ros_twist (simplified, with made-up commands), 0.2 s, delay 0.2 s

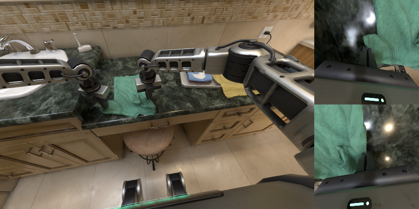R 513 -23 22, 11 1 -99, 14 -99 0, 4. L 485 194 20, 6 -2 -100, -35 -94 0, 3. Base. Head -8 50. Camera 116 -11 429, 64 -9 -77, -14 -99 0

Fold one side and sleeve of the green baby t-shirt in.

right_twist: {linear: {x: -0.002, y: -0.049, z: 0.000}, angular: {x: 0.02, y: -0.01, z: 0.11}}
right_gripper: {position: 0.006}
left_twist: {linear: {x: 0.000, y: 0.000, z: 0.000}, angular: {x: 0.00, y: 0.00, z: 0.00}}
left_gripper: {position: 0.001}
cmd_vel: {linear: {x: 0.000, y: 0.000}, angular: {z: 0.00}}
head: {pan: 0.00, tilt: 0.00}
